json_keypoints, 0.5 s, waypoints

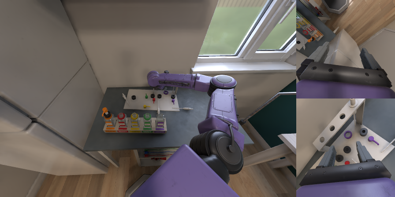R 532 -512 149, 22 -62 -76, -97 -20 -12, 62. L 379 249 534, 0 0 -100, 0 100 0, 94. Base. Head -38 46. Camera 113 -50 652, 55 -43 -72, -61 -79 0
{"right": {"points": [506.1, -437.7, 239.4, 572.1, -503.7, 153.7, 492.3, -519.7, 143.7]}, "left": {"points": [379.0, 249.3, 653.7, 379.2, 306.4, 533.7, 379.2, 192.4, 533.6]}, "base": [0.0, 0.0, 0.000], "head": [-0.661, 0.804]}

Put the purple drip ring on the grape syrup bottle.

{"right": {"points": [531.2, -534.1, 115.4, 596.3, -598.5, 27.7, 518.6, -624.6, 27.6]}, "left": {"points": [379.3, 249.4, 653.5, 379.4, 306.6, 533.6, 379.4, 192.6, 533.5]}}
